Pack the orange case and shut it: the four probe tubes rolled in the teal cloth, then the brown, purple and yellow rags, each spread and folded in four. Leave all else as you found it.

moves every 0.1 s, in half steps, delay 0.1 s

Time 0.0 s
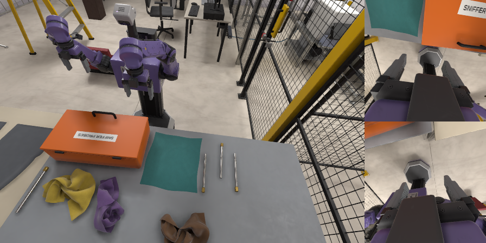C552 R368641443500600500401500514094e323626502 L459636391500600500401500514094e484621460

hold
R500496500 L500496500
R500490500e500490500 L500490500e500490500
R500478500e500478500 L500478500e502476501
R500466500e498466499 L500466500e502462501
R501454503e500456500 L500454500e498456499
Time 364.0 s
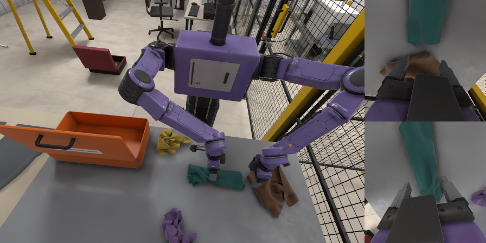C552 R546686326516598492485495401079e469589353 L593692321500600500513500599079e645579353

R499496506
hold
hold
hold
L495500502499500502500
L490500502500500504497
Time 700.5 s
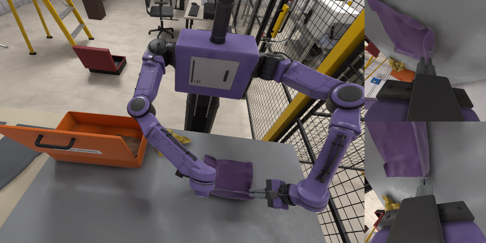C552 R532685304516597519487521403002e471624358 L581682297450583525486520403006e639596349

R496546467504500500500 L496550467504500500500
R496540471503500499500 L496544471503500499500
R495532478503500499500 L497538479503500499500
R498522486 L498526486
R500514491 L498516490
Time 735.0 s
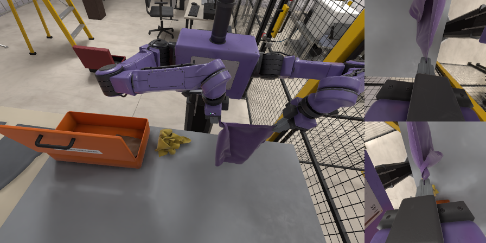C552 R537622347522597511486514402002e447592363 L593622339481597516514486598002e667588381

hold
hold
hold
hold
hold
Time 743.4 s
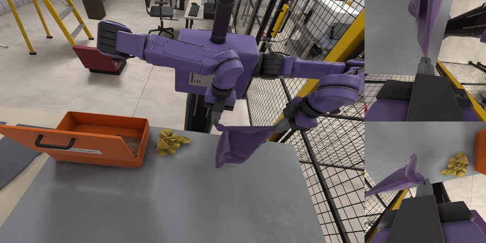C552 R538623345504599488402507518002e454564372 L593620337486598514513488598002e664584379

R508524475493486492500 L493468474492502476500e467460466
R510524474491484491500 L493466472492502476500
R513524473491484491500 L493468472492502476500
R515524474491484491500 L493468472492502476500
R515524474491484491500e492538485 L491468473492502476500
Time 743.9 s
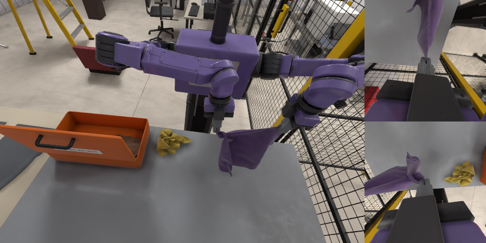C552 R540629339512598483401513506002e452571368 L591612331505600509513491599002e656574372

R516522472491484491500e492540485 L488468474492502476500
R516522472489484490500 L486468473490502475500
R518522471489484490500 L484470472490502475500
R520522472489484490500 L484470472491502473500
R521520470492484489500 L484472472493502474500
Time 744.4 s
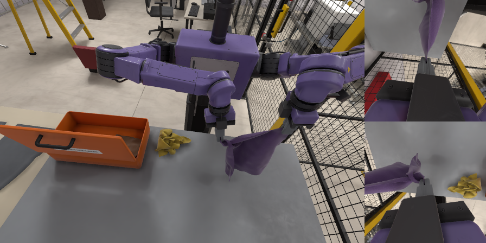C552 R544634333521595478402520492002e451579365 L588605325524597502513495599002e645563368

R523520471492484489500 L483472472493502474500
R523518471491484491500 L482474473492502476500
R521516475491486491500 L483476476491502478500
R517512479493488492500e500530491 L485480481491502482500
R513508486494492495500e499526493 L491486487495502487500
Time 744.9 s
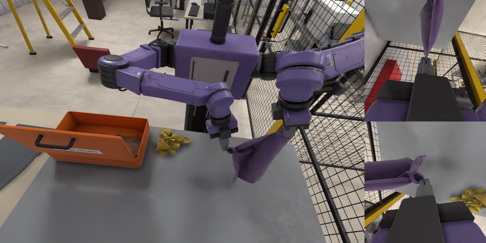C552 R549638326531592475406526479002e451586363 L585599319542591496513499599002e632554365

R509504491497494496500e500516496 L493492492497500492500e476482504
R507502495 Le486488506
hold
L500498500
R499500502
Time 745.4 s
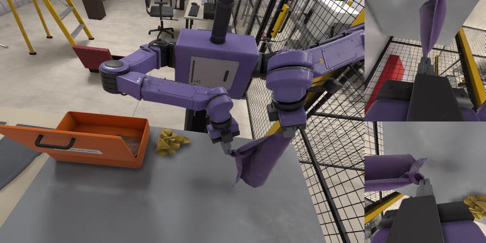C552 R550639325533591475407528476002e451588362 L583598318546588494513500599002e628552366

hold
L500500500
hold
hold
R500500500498500499517
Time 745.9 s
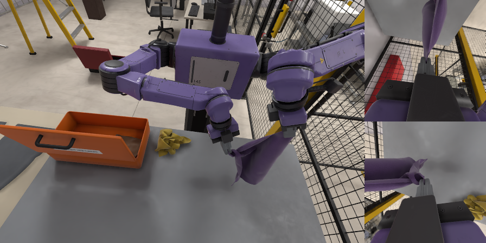C552 R550639325533591475407528476002e451588362 L583598317546588494513500599002e628552366

hold
R500500500500500500500
hold
R500500500500500500509
hold
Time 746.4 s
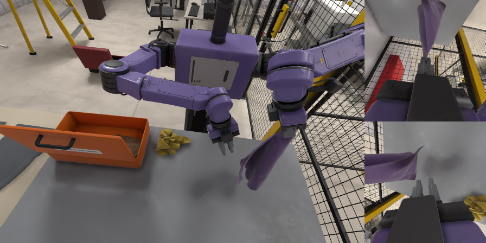C552 R550639325534591474407528476019e451588362 L583598317546588494513500599002e629552366

hold
hold
R497500501
R494504504498498499500
R487508505494494499500
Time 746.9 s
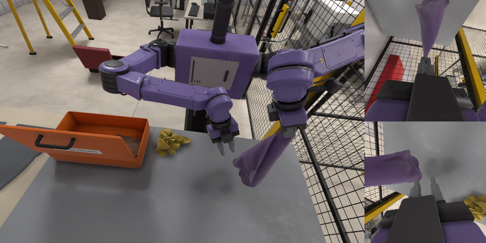C552 R550639325534591474407528476028e451588362 L583598317546588494513500599002e629552366

R477514507490490497500
R470518508487482496504
R467522508483476494500e447540523
R467524508481470493503e445548527
R469522509480466495500e446548529
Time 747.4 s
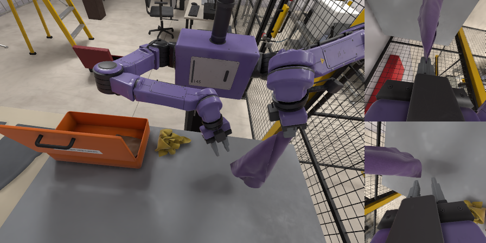C552 R545643326539587471411528464032e443592365 L583598317546588494513500599002e629552366

R471522508480464495503
R473522509480466495500
R471520508480466495503
R471520508480466495500
R474520507480466495500
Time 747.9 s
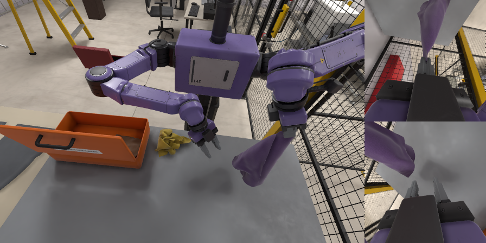C552 R539648328551581470425523438041e432602373 L583598317546588494513500599002e629552366

R479520507480466495500
R484520506478466494504e473536533
R488520503478466496500e476538531
R490520502478466496500e483532525
R491520500478468496500
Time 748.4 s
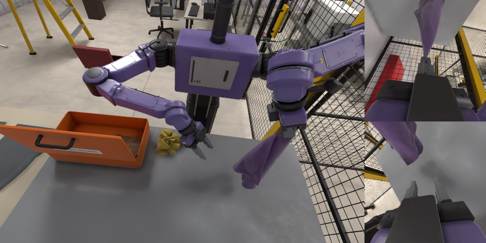C552 R534652330562574472446514417045e424610381 L583598317546588494513500599002e629552366

R493520501480470495500
R493516501482474496500
R495512502486480497503
R496508500490486497500
hold
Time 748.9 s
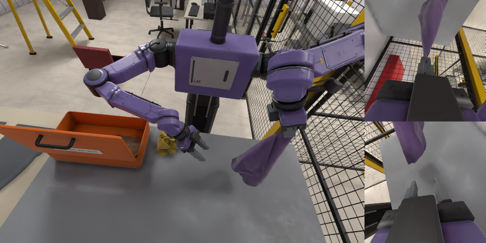C552 R532656330570567476467501406048e421614386 L583598317546588494513500599002e629552366

R500502500
hold
hold
hold
hold
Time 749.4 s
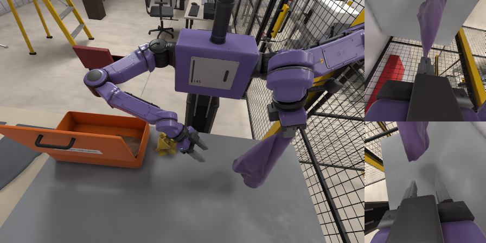C552 R532657330571567477469500405048e421615386 L583598317546588494513500599002e629552366

hold
hold
hold
hold
hold
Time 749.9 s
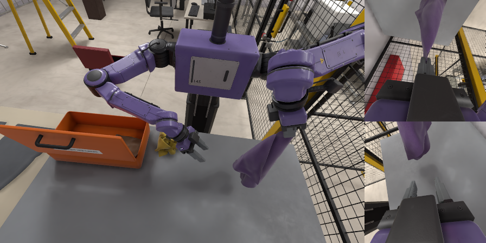C552 R532657330571567477469500405048e421615386 L583598317546588494513500599002e629552366

hold
hold
hold
hold
hold
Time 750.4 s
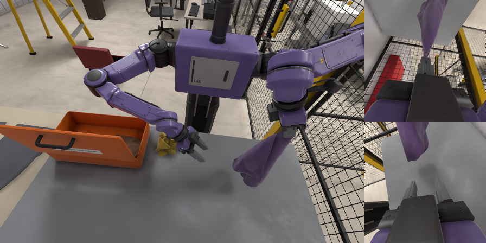C552 R532657330571567477469500405048e421615386 L583598317546588494513500599002e629552366

hold
hold
hold
hold
hold
